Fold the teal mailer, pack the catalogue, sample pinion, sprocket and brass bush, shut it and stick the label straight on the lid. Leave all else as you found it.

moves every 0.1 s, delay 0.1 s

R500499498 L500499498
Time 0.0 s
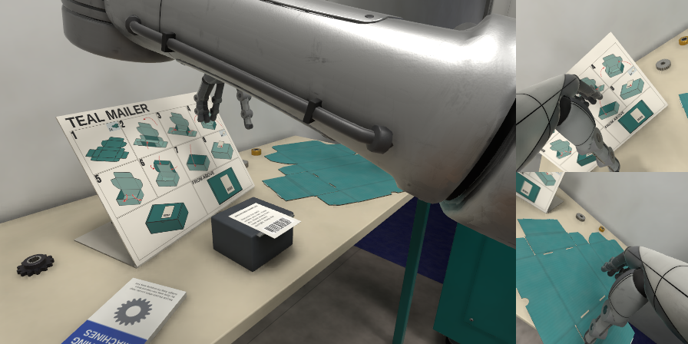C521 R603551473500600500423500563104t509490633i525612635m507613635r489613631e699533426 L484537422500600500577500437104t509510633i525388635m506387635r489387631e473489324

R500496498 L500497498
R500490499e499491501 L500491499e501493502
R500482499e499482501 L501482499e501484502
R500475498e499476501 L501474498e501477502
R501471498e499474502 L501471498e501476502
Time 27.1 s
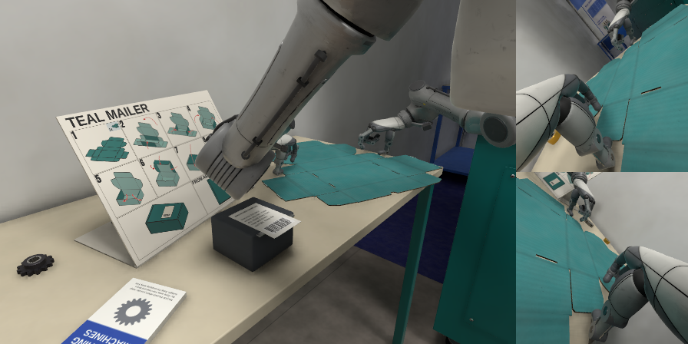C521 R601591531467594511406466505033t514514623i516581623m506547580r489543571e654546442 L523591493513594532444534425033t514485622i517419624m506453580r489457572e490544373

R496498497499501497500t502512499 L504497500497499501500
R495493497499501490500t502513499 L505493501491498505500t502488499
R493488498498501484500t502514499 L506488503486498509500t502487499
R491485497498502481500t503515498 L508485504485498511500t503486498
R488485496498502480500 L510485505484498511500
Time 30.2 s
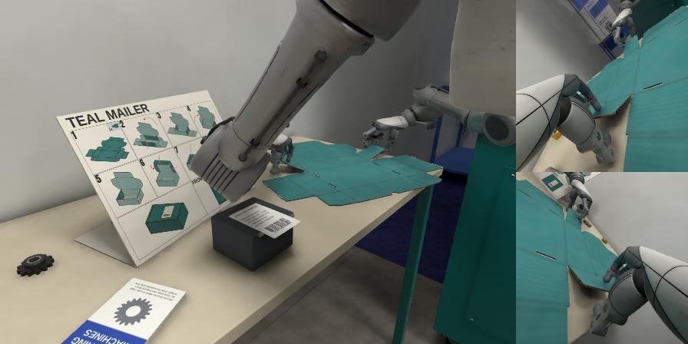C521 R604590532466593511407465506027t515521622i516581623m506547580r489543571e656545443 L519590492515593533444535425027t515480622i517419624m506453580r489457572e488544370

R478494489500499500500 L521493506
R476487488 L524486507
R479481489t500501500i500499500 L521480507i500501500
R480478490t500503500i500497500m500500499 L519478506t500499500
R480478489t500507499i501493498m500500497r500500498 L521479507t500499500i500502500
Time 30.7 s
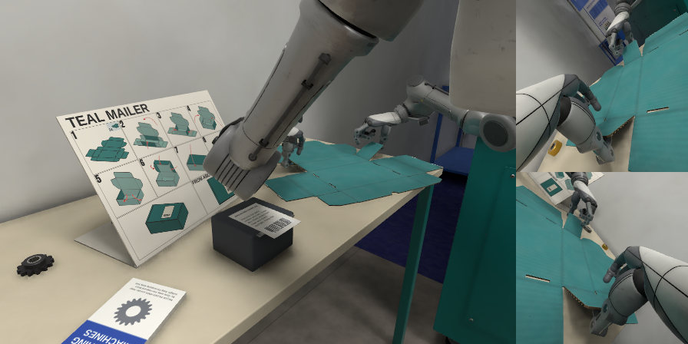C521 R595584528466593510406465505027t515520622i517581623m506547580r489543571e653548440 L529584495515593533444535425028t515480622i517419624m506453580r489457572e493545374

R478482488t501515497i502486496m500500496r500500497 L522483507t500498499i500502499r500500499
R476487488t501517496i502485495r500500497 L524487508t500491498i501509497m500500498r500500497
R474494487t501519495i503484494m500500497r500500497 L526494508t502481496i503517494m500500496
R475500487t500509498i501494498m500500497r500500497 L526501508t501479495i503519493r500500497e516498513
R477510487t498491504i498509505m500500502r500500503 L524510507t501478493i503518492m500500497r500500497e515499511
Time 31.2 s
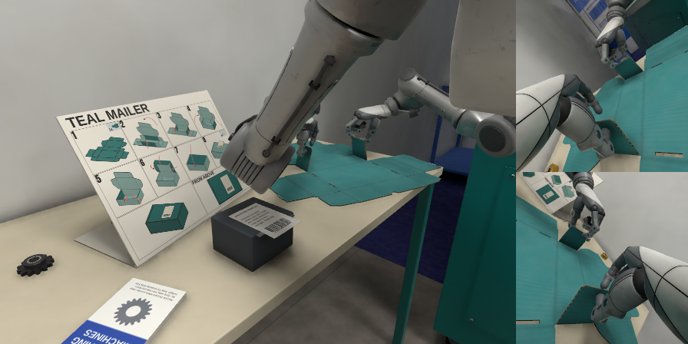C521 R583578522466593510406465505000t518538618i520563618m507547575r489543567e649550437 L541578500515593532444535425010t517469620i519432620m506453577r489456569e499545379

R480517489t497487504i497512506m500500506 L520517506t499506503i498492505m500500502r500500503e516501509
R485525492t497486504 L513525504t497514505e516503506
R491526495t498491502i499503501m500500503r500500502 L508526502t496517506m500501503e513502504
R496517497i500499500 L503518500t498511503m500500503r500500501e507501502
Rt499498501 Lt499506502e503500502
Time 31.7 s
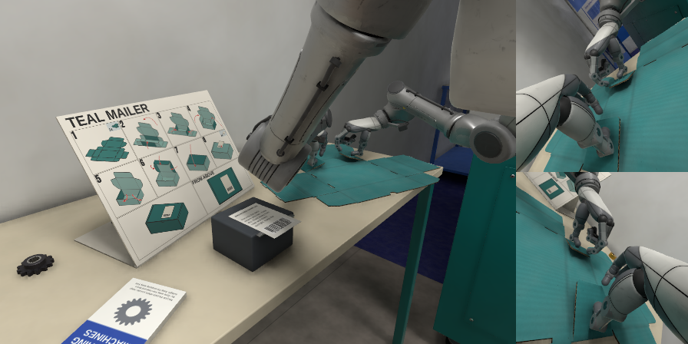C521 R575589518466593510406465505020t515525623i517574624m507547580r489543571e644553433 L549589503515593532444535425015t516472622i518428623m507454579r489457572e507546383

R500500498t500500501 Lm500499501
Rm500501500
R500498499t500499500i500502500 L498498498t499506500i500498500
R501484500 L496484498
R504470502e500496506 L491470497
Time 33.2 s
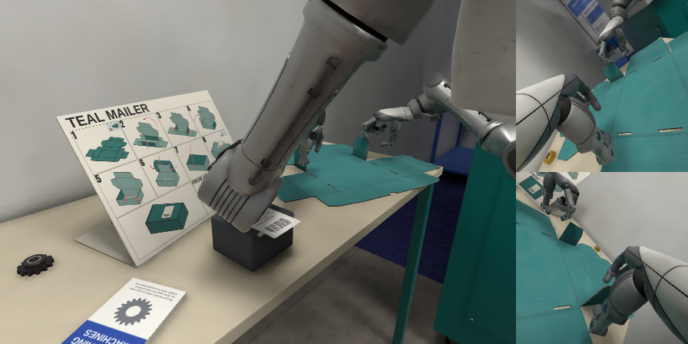C521 R598577511467593518411463527027t515521622i517581623m507547580r489543572e656560419 L540578475515593533442535427028t515480622i516419623m507453580r489457571e492551360

R529509465499509501500e511513454 L505511454499508500500
R530509467500506500500e513509459 L505510453499508500500
R530510468500504500500e514506462 L506510452499508501500
R530510468500504500500e523501462 L506511453499508501500
R530510468499504500500e531497463 L505511453499508500500
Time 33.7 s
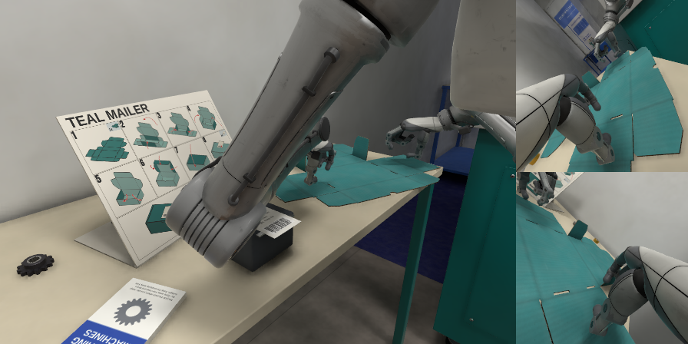C521 R613582494469592522416462539027t515521622i517581623m507547580r489543572e661566395 L542584451518594530433534434028t515480622i516419623m507453580r489457571e486553341

R530510468499504500500e527496462 L505510456499507500500
R529511468499504501500 L503506472
R527510471500504501500 L502503489
R518506482 L501501498
R507502493 L500500500500501500500
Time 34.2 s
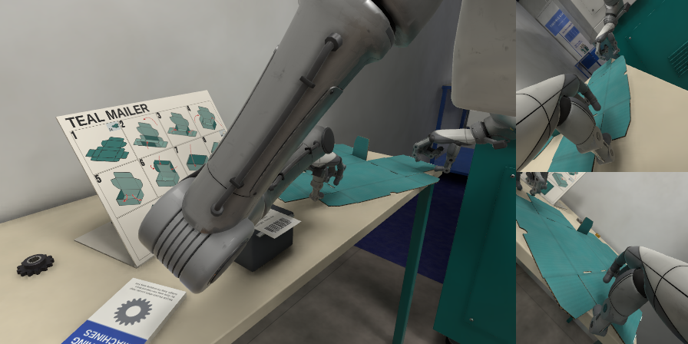C521 R628587478470592524419462546027t515521622i517581623m507547580r489543572e673564374 L544587437519594528428533439028t515480622i516419623m507453580r489457571e482551329

hold
hold
R497504497500497500500 L499505498
R494509495500495500500 L498510497500499500500
R495511496 L498511497
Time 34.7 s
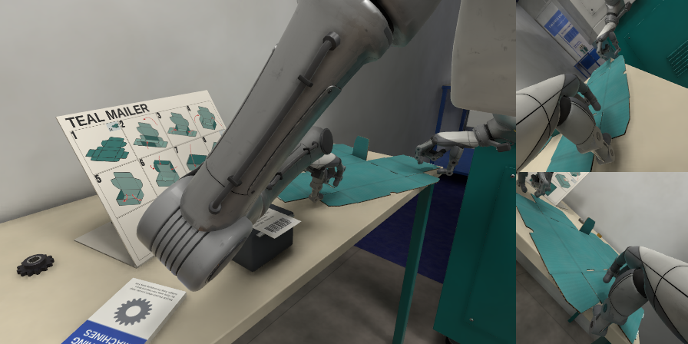C521 R628589477469592523418462544027t515521622i517581623m507547580r489543572e674564372 L544589437520594528427533440028t515480622i516419623m507453580r489457571e481551329

R498508498 L500508499
R497504498 L504504501
R494503497 L507501503
R493502496 L509501504
R492502496t500498502 L509501504
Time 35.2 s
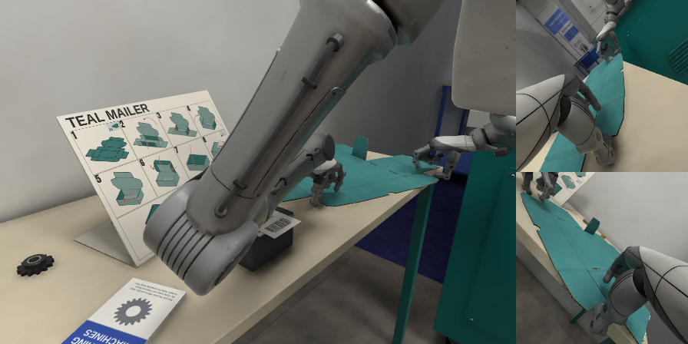C521 R626591476469593522417462542027t515521621i517581623m507547580r489543572e674564372 L545591437519594528428533439030t514482622i516419623m507453580r489457571e483552329

L507501502t501495501
R496502498 Lt501492501
Rt500499502 L504501500t501491501
R499502499500500501500 L504501500t502490501
R500501499e495502499 L504500500t502489500
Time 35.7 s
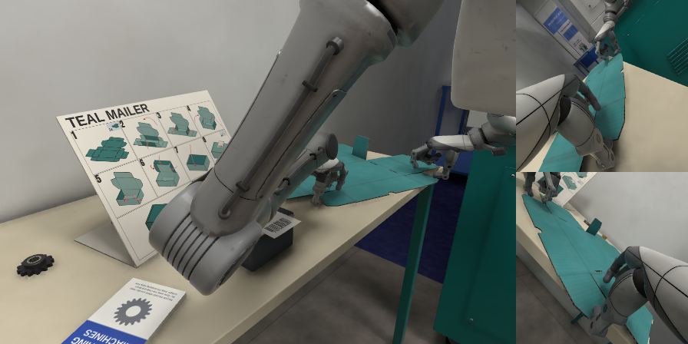C521 R624591476470593522417463542028t515520622i517581623m507547580r489543572e673564372 L546591438519594528428532439033t514485622i516419623m507453580r489457571e484553330

R500500499499500500500t500500501 L504499501499500500500t502488500
R498496500496501494500 L505496501495499504500t502487499
R497492501493501488500 L505491502491498510500
R496487500492501484500 L505487503488498514500t501496499
R494486499491501482500t500501499 L506485504487498515500t499504500
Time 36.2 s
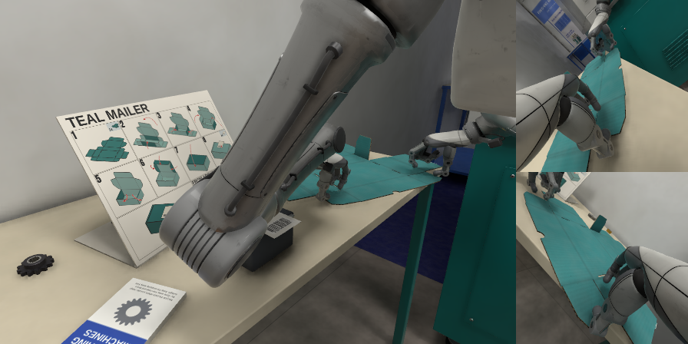C521 R624589476481597516414476544028t515520623i517581623m507547580r489543572e672565375 L547589438510598519426520436020t516472622i516419623m507453580r489457571e486554334

R491486498491501482500 L508486504486498515500t499507500
R489487497491502482500 L510487505486499515500
R489489495491502482500e487500534 L511489505487499515500
R488490495490501482500e484499535 L512490505487498515500
R486491494490501483500 L513491505486498515500t500501500
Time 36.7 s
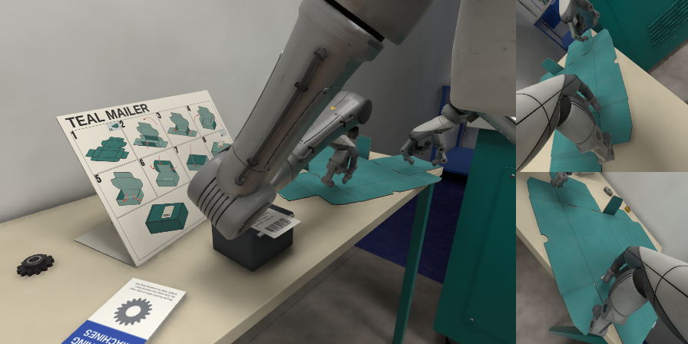C521 R621583474512599500413511548027t515521622i517581623m507547580r489543572e669565390 L550584440484599496427485433027t515479622i516419623m507453580r489457571e490552356

R486492494491501484500 L513492506487499515500
R491493496494500489500e493496526 L509492503492500510500
R498492498498500496500e506495516 L502491500498500503500
R507491500503499506500e521495500 L493491495505500494500
R513492503507499514500e524498484 L487493491510501488500
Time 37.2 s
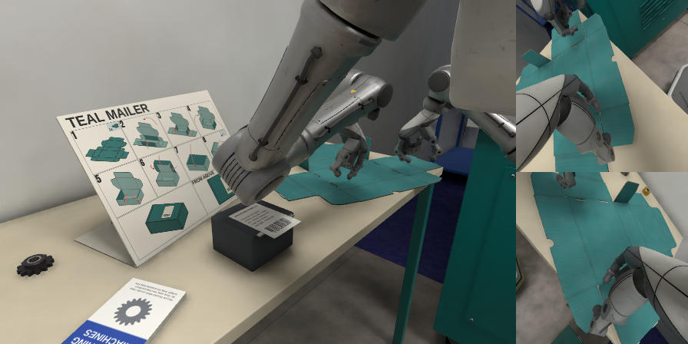C521 R617579472530595490417531547027t515521622i517581623m507547580r489543572e665563404 L554579442469593482432465435028t515480622i516419623m507453580r489457571e496547373

R516497504509499517500 L484498490513502486500
R515502504509499518500 L484503491514502485500
R514506504509499518500 L485506492514501485500
R514508503510499518500 L486508492513501485500
R514510503510499518500 L487510492514502485500e492506450
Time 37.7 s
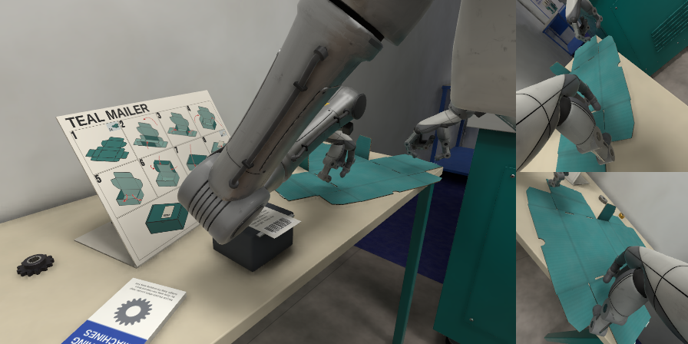C521 R624580476500600505412498547027t515521622i517581623m507547580r489543572e675563391 L548580438493600505426498433028t515480622i516419623m507453580r489457571e487551352

R513513503510499518500 L487513492514502485500e494504451
R512521502510499518500 L488521493514502485500
R510526501509499517500e499500473 L490526494513501486500
R506519500506500511500e497501483 L494519496509500490500
L497508498
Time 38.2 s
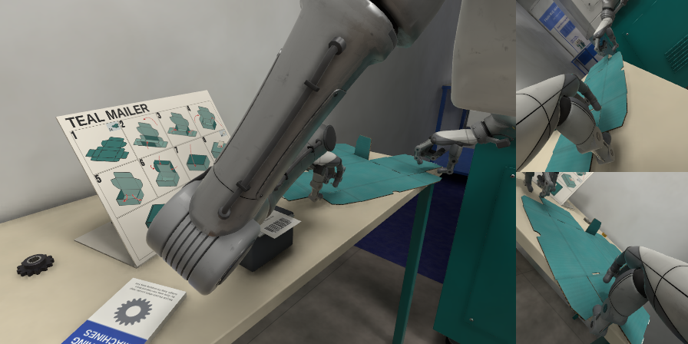C521 R628589478470593521417464542027t515521622i517581623m507547580r489543572e678563375 L543589436518595526428531438028t515480622i516419623m507453580r489457571e483553329

hold
hold
R502500502 L504499501500502500500
R503500505500501500500 L507499504500504501500
R503500508 L508500505500505501500
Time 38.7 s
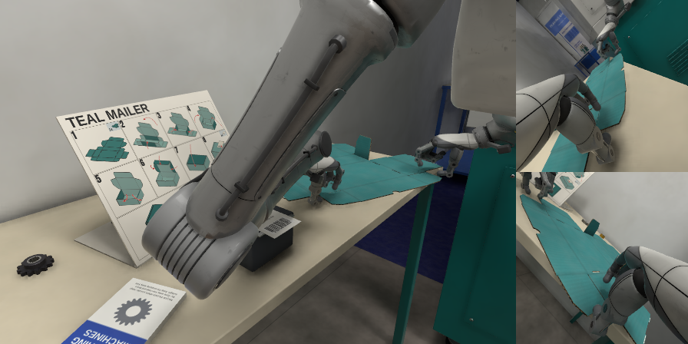C521 R629590478469593522417463542027t515521622i517581623m507547580r489543572e678563374 L544590437520594528427533440028t515480622i516419623m507453580r489457571e483552327

R503501508 L507500505500504500500
R502503504 L504502502
R501504500 L502502501500501500500
R500505499 L501503499
R499505499 L501502499
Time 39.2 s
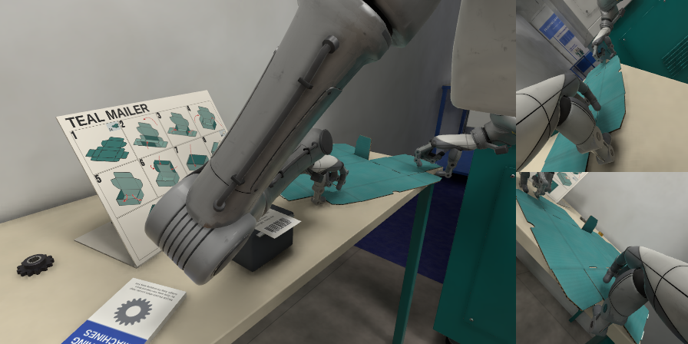C521 R630591481469593522418462543027t515521622i517581623m507547580r489543572e678563376 L546591439521594527424533443028t515480622i516419623m507453580r489457571e482552332

R497504498 L503502500
R495501497 L507501502
R494500496 L509501503t500500501
R494499496 L509501503
L507501502
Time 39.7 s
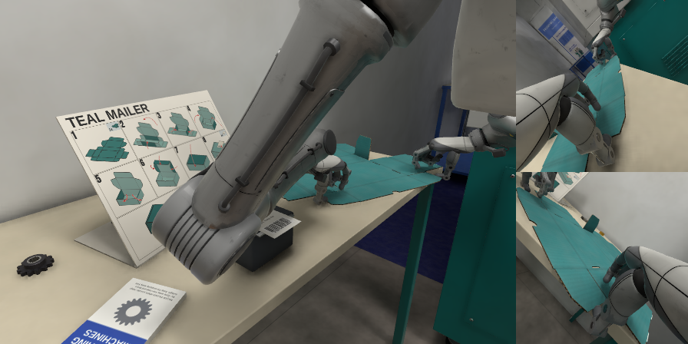C521 R628593480469593522418463543029t514519622i517581623m507547580r489543572e677563376 L548591440520594527424532443031t514483622i516419623m507453580r489457571e484553334

Lt501495501
Rt501505499 L503501500t501492501
Rt501506499 Lt501491501
Rt501507499 Lt502490500
R498499499500501499500 L503500500500500500500t502489500
R496494499496501494500t501508500 L504496501495500505500t502488500
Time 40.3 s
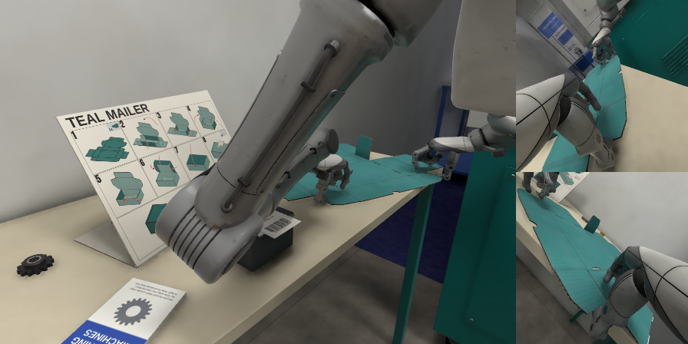C521 R628593480470593522417463542031t514517622i517581623m507547580r489543572e677563376 L549591440520594526424532443033t514485623i516419623m507453580r489457571e484553334

R494488499493501487500 L505491502491499511500t502487499
R492484499491501484500t502509499 L507487503489498514500t502487498
R491485498490502483500t502509499e491502527 L509486504488498515500t502486498
R489485497490502482500t502510499 L511486505488498515500t503486497
R487486496490502482500 L513487505488498515500t503485497
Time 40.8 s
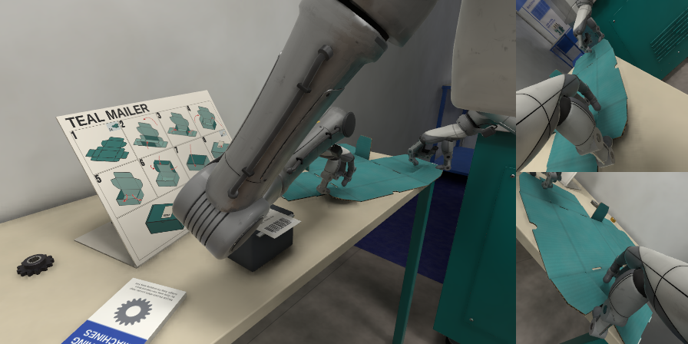C521 R627588480493599510412489547030t514518622i517581623m507547580r489543572e676563384 L550587441499600510421505438032t514483623i516419623m507453580r489457571e487553346

R486488495490502482500t502510499 L514489506488498516500t503485497
R485490494490502483500 L516490506487498516500t503484497
R486490494490502482500 L515491507487498516500
R487490494491501483500t500501500 L514491505488499515500t500497499
R491490495494500489500t500501500 L509491502493499510500t500500499
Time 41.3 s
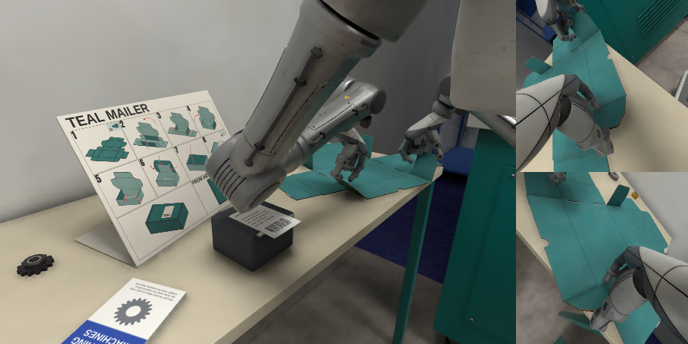C521 R621582477524597493416524548023t516525622i517581623m507547579r489543572e670563401 L555582443472595487427470439018t516470621i516419623m507453580r489457571e494548369

R496489497498500497500t500501499 L502491499498500503500t500502500
R504488500503500506500t500501499m500499501 L494492495505501494500t499503500
R510489502507500513500t500500499m500499501 L487493492510501488500t499504501
R513495503509500516500t500499499m500499501e510504472 L485497491512501485500t499504501e481512456
R514501503510500517500 L485502491512502484500t499504501
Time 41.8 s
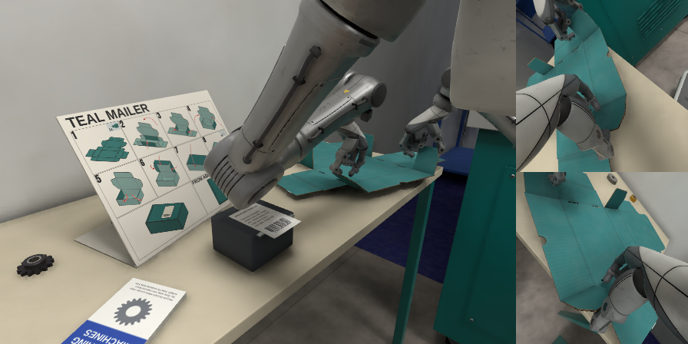C521 R622578477518598496414518548023t515524622i517581623m507547580r489543572e671562403 L554579442476597492425477438023t516475621i516419623m507453580r489457571e493547370

R514507504509499518500t500498500 L485506492512502484500t499504501
R514509504509499518500t500498501m500501499 L485508492513501484500
R513511503510499517500t500498501 L486510492513501484500
R513513502510499517500 L487514492513502484500t500501500
R511520501510499518500t500499500e500502471 L489521493512502484500
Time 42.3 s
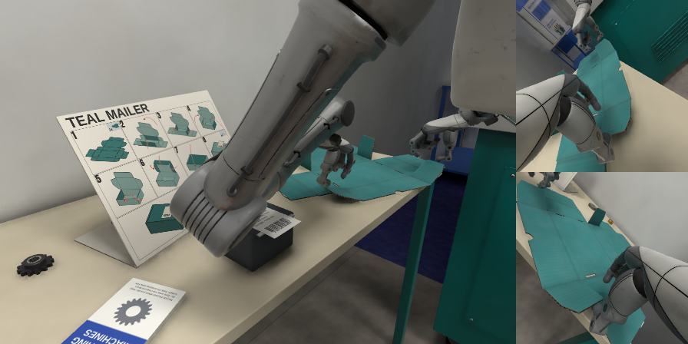C521 R628582480488598512413483546026t515521622i517581623m507547580r489543572e676563387 L548582440504599514421512439027t515479622i516419623m507453580r489457571e486552346

R510526501510499517500 L491526494512501485500
R506519500507500511500 L494518497508500490500
L497507498
R500500500
hold
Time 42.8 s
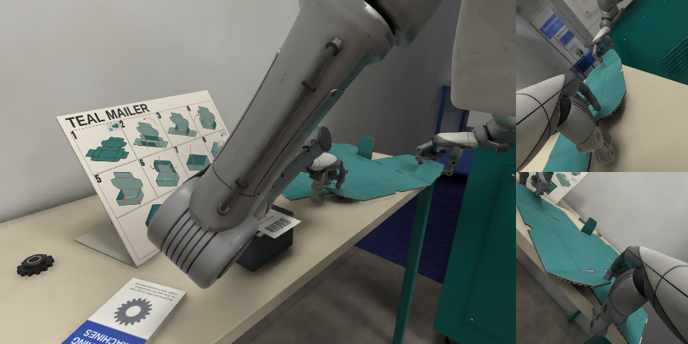C521 R630590481469592523418462543027t515521622i517581623m507547580r489543572e676563376 L545590438521594526424533443028t515479622i516419623m507453580r489457571e483552332

R500499499 L501500500
R498497495500501500500 L508499503500501500500
R495495492 L515497506
R487492490500501500500 L521493509500501500500
R480488489 L523488509
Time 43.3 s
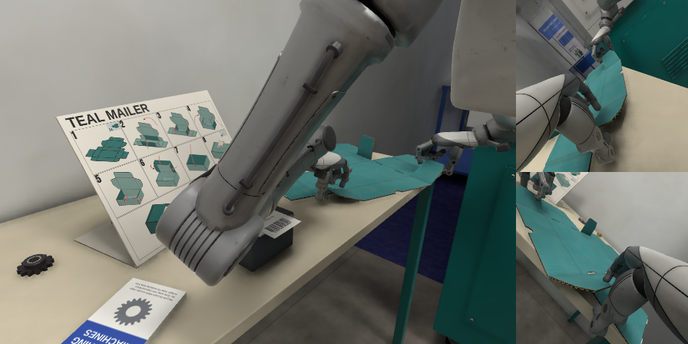C521 R629588480469592523418462543027t515521622i517581623m507547580r489543572e675564375 L549590440521594526424533444028t515479622i516419623m507453580r489457571e485553334

R477481489 L523480509
R479476489t500501500i500499500e504498499 L521475508t500498500i500502500
R477478488t500502500i500498500e504498499 L522477508
R476484486t500509499i501492498m500500498r500501498e496501497 L525483509t500491499i501509498m500500498r500500498
R473492485t501518496i502483495m500500496r500500497e497501495 L527490510t501482496i503517494m500500496r500500497
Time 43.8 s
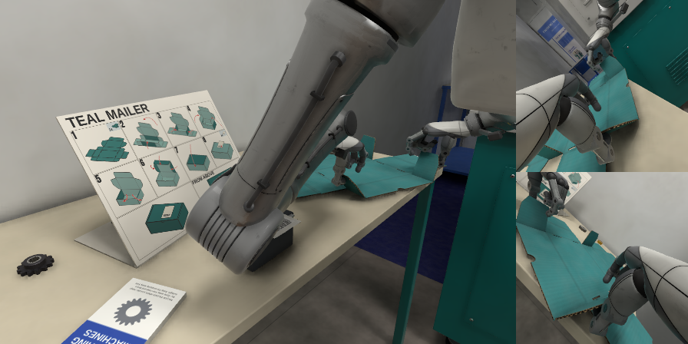C521 R617579474470593523418462544026t515521622i517579623m507547580r489543572e674564373 L561580445521594526424533444027t515479622i517420623m507453580r489457571e492556342

R472499484t501521494i503481493r500500497e499500494 L528498510t501479495i503519493r500500497
R474508485t502526491i504477490m500500497r500500497e504498493 L526508509t501478493i503518492m500500497r500500497
R477516487t501518495i502485495m500500497r500500497e501499492 L523516508t499505502i498493505m500500502r500500503
R484526490t500512499i501490498m500500497r500500497 L517524506t497513505m500501504r500500503
R490530494t499504502i501494499m500500497r500500497 L511528504t496518506
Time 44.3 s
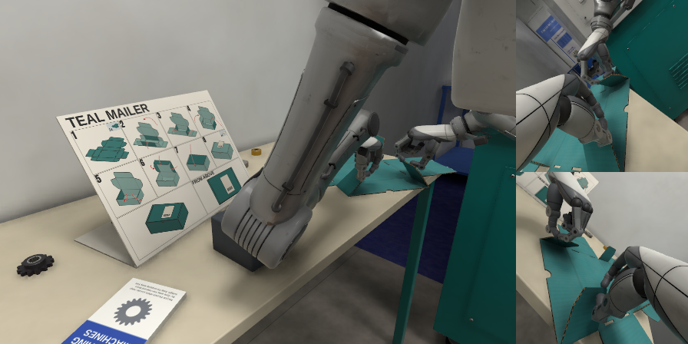C521 R605582468470593523418463543000t518540617i519566621m507547574r489544567e673564370 L574583450521594526424533444000t518461619i519436620m507453577r489457569e502559349

R495521497t498495504i500499500m500500497r500501497 L504520501501500500500t499506502m500500502
Rt498494505i500499500m500500497r500501497 L501507499m500499501
Rt498490504i499505503m500498506r500499506
Rt498487503i499508503m500498506r500499506
Rt498486502i499509502m500500504r500499506 Lt500499499
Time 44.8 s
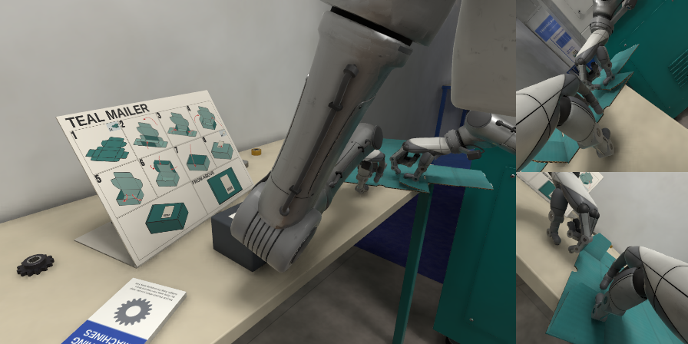C521 R603589467469592523418462544003t517537622i519565623m507546574r489543566e672564367 L576590451521594526424533444016t516472623i518428624m507453580r489457571e505561349

Rt498488501i499505500m500500503r500500503
Rt499492500m500502504r500500502
R501496499t499494500i500501499m500501504 L499495499
R504484500i500501500 L496483498
R505481501t500502500 L495479497
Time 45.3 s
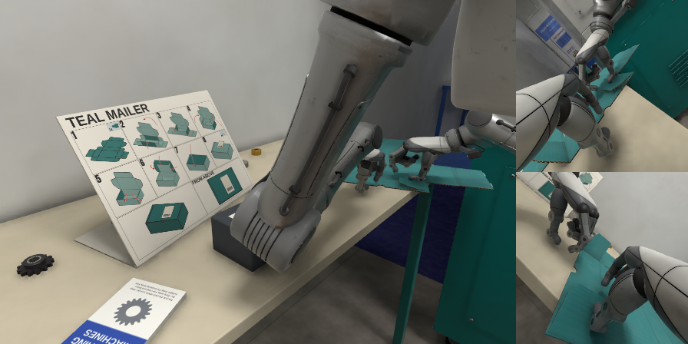C521 R603588467469592523418462544020t515523622i518573623m507547580r489543571e672564367 L576589451521594526424533444015t516471622i518428624m507453580r489457571e505561349

R500498499t500504499i500497499 L500498499
R496516497t501512498i502490497m500500497r500501498 L504517500
R496515497t501518495i503483493r500500497 L504516500
R498506498t500501501i499503501m500500499r500500499
Rm500500502r500500502
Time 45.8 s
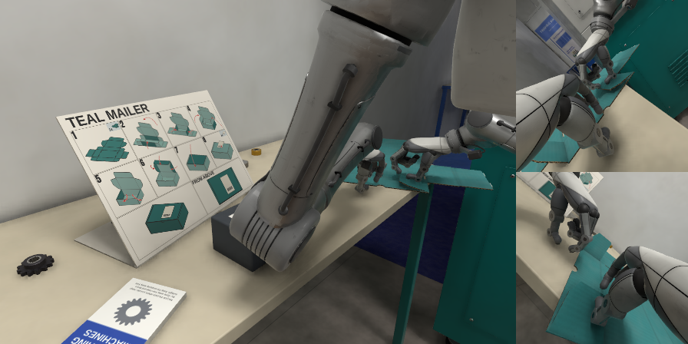C521 R603589467469592523418462544001t518536620i520561619m507547577r489544569e672564367 L576590451521594526424533444015t516471622i518427624m507453580r489457571e505561349

Rt498490503
Rt499493502m500500502
hold
R500496498500499499500 L500492500
R502487495500498496500 L500475500
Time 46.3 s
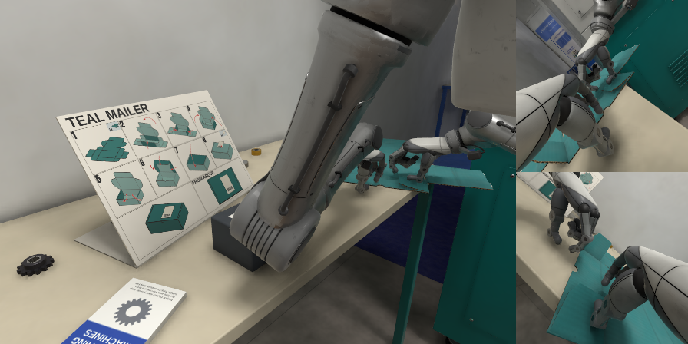C521 R603589466469592523418462544015t516528623i518573624m507547580r489544571e672564367 L576589451521594526424533444015t516471622i518427624m507453580r489457571e505561349

R505481492500498493500t500501500i500499500e501500505 L497460498t500501500i500499500
R509481491498498491500t501506498i501496499m500500499r500500499e502500507 L490455495
R512485490496499489500t501511497i501492497m500500497r500500497 L481461491t500503500i500497500
R515490491494500487500t501516495i502486494m500500496 L472473488
R517495492493500486500t501512497i502489496r500500497 L467483486t500503500e472490487
